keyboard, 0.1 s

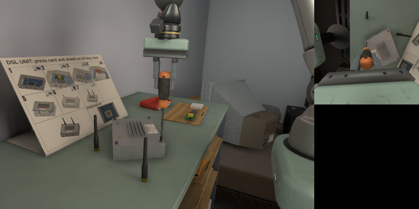R 24 106 568, 0 100 1, -98 0 22, 31. Base. Camera 322, 1 28 96, 100 -4 0

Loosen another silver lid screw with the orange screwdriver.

> q13 x9
